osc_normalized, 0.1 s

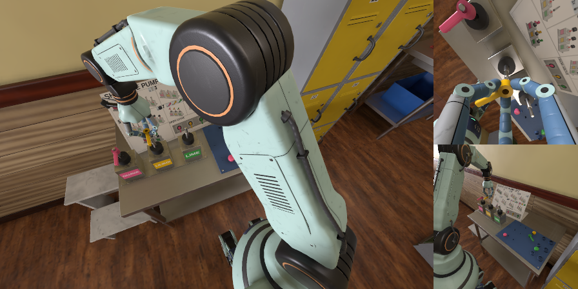R 467 286 235, 0 0 -100, 49 -87 0, 17, tips 0 -17 146, 15 9 146, -14 8 146. Base. Head -21 57. Camera 38 185 703, 51 -20 -84, -36 -93 0

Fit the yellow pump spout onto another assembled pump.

[0.004, -0.006, -0.038, -0.001, 0.000, -0.014, 0.97, 0.000, 0.000, 0.000, 0.000, 0.000, 0.000, 0.000, 0.000, 0.000, 0.000, 0.000, 0.000, 0.000, 0.000]
